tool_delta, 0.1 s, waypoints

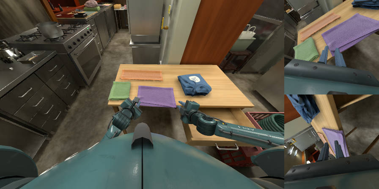R 231 474 333, -11 52 85, -19 83 -53, 20. L -31 472 356, 27 45 85, 69 52 -50, 22. Base. Head 0 49. Camera 1349, 0 75 66, 100 0 0

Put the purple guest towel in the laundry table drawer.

R500500498498501502500 L501499499499500506500 B500500500 E504499
